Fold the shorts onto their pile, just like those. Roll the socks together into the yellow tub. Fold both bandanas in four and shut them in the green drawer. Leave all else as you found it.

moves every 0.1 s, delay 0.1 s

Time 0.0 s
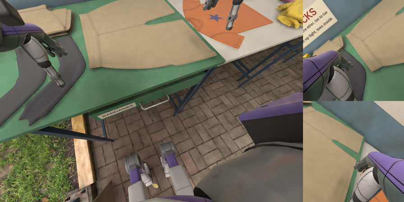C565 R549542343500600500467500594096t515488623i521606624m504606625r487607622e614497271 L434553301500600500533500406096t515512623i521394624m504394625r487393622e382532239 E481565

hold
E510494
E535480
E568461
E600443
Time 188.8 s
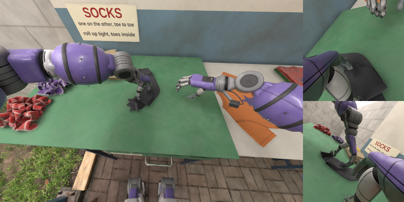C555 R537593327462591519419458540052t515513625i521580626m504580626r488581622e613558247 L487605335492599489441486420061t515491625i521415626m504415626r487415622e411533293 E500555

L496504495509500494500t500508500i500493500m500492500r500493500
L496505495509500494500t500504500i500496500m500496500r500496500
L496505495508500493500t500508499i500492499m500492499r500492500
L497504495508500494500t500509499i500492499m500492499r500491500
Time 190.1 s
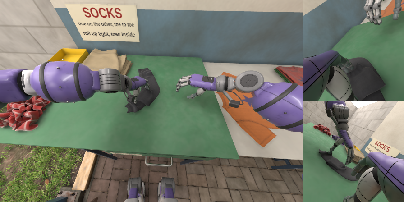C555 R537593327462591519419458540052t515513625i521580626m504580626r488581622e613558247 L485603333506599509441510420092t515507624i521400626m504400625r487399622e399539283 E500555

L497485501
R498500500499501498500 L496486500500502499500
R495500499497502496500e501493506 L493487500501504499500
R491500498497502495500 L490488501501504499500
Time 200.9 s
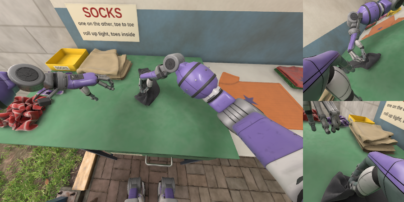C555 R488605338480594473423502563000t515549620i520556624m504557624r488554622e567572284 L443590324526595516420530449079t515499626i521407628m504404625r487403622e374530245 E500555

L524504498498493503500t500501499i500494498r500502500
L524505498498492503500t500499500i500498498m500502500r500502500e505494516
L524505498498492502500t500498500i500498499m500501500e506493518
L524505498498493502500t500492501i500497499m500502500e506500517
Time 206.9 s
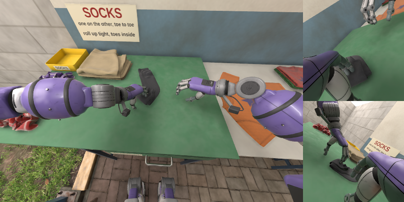C555 R535593322463591520420458543041t515519624i521575625m504575625r487576622e612564242 L483606324511598514442518421073t515497624i521409625m504409625r487409622e393545276 E500555

hold
Lt500498500i500502500m500502500r500502500
L502501503499500501500t500495500i500503500r500506500
L504502506t500498500i500502500m500502500r500502500e506496508
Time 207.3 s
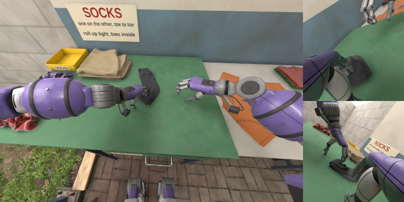C555 R535593322463591520420458543041t515519624i521575625m504575625r487576622e612564242 L483606324510598514442517421071t515496624i521410625m504410625r487410622e393545276 E500555

L505502506499500501500t500497500i500502500r500504500
L505502506499500501500t500490500i500506500m500504500r500504500
L503502505499500501500t500497500i500504500m500504500r500502500
L503501504499500501500t500494500i500504500r500504500
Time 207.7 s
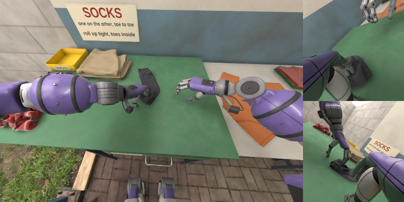C555 R535593322463591520420458543041t515519624i521575625m504575625r487576622e612564242 L485607327509599512441515420059t515489625i520415625m504414625r487416622e396544279 E500555

L502500503500500500500t499500500m500502500r500502500
L502501503501500499500t500498500r500505500
L501501502502500498500t501490499i500506500m500504500r500505500
L501501502503500498500t500496500i501505500m500505500
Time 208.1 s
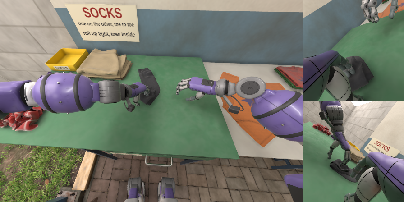C555 R535593322463591520420458543041t515519624i521575625m504575625r487576622e612564242 L486608328509599513442516420054t515487624i520418625m504417625r487420622e397545280 E500555

L501501502502500498500i501505500m500505500
L502501502502500498500t499499500i500505500m500505500r500504500
L502500502502500498500t500498500m500505500
L501500502502500499500t500495500m500501500r500505500
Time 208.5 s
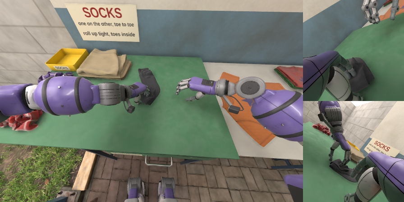C555 R535593322463591520420458543041t515519624i521575625m504575625r487576622e612564242 L487608329512598516442520421043t515482624i521425625m504423625r487424622e397547279 E500555

L501500502502500499500t501488498i500506499m500503499r500505500
L502500502503500498500t500497500i500505500m500505500r500504500
L502500502t500498500r500503500
L501500502502500499500t499499501i500504500m500504500r500505500
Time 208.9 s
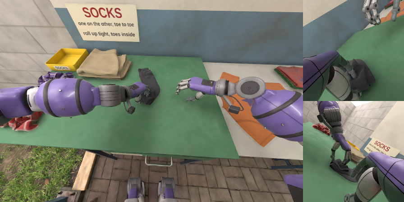C555 R535593322463591520420458543041t515519624i521575625m504575625r487576622e612564242 L487608330514597520443524422030t515474624i521431625m504428625r487430622e396548279 E500555

L502500502502500498500m500505500
L502500502502500498500t500497500i500505500m500505500r500505500
L501499503502500499500t500496500m500505500
L501500503502500499500t500495500i500504500m500505500r500505500
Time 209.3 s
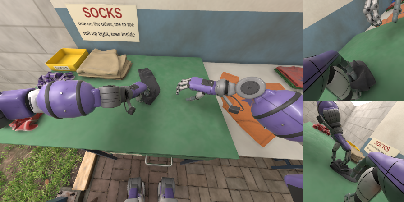C555 R535593322463591520420458543041t515519624i521575625m504575625r487576622e612564242 L488608331517596522443528423023t515472624i521436625m504434625r487435622e397550278 E500555

L502500502502500499500i500504500m500505500
L502500502502500499500t500495500i500505500m500505500r500505500
L502499502502500498500t500495500i500504500m500505500
L501499502502500498500t500495500i500505500m500505500r500505500
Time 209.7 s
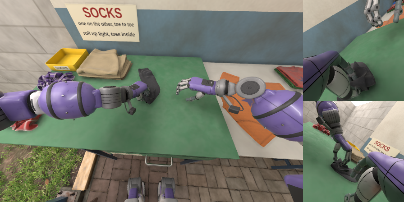C555 R535593322463591520420458543041t515519624i521575625m504575625r487576622e612564242 L489607332518595525444531423012t515467625i521441625m504440625r487441622e397551278 E500555

L501499502t500494500i500505500m500505500r500505500
L501500502502500499500t500494500i500506500m500506500r500505500
Lt500492499i500507499m500506499r500506500
L500500500t500495499i500508499m500507499r500506500
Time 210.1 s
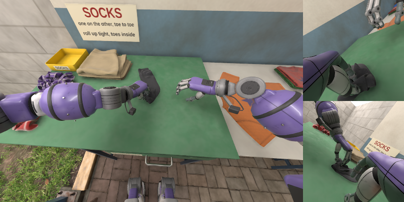C555 R535593322463591520420458543041t515519624i521575625m504575625r487576622e612564242 L489607333520594528444534424006t515465626i521444627m504445627r487447622e397552277 E500555

Li500508498m500507499r500505500
Li500503499m500508499
Lt501483495i499508497m500504497
Lt502474491i498512495m501506495
Lt502467487i498517493m501508494
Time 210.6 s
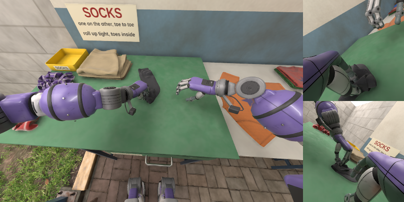C555 R535593322463591520420458543041t515519624i521575625m504575625r487576622e612564242 L489607333520594528444534424004t515467626i521447626m504448627r487452622e397553277 E500555

Lm501509495
Lt503469488
hold
L500500501499500500500
L501496502495500503500
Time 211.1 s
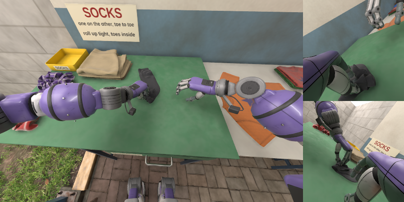C555 R535593322463591520420458543041t515519624i521575625m504575625r487576622e612564242 L489607333520594528444534424003t515464626i519446627m504447626r487452622e397553277 E500555

L502491502492500506500
L502490502491500507500
L502491502491500507500
L502492503490500507500e512477517
